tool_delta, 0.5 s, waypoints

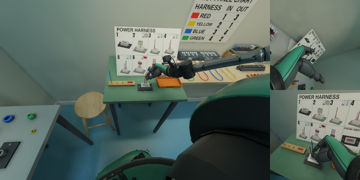R 98 407 429, -60 80 -3, -7 -1 100, 0, tips 15 39 124, 17 53 126, 7 43 68, -10 42 60, -22 41 54. L -563 237 -197, -6 -13 99, 98 -20 3, 96, tips 15 12 123, 21 -106 124, 4 -106 125, -13 -107 122, -28 -104 102. Base. Head -29 45. Camera 501, 4 78 63, 100 -6 0

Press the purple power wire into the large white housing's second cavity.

R494499507t501504499i501496499m500500500r500500499l500500500 L500500500 B500500500
